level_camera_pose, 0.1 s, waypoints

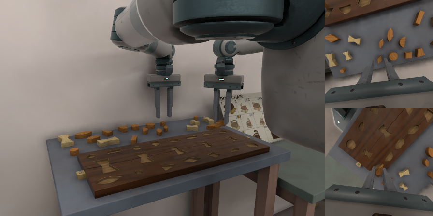R 216 255 878, 0 100 0, -87 0 49, 25. L 7 268 1004, 0 100 0, -93 0 -38, 39. Base. Camera 318, 0 23 97, 100 0 0
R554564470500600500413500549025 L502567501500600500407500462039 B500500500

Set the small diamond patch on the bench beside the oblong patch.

R554564470500600500413500549014 L501567501500600500408500462039
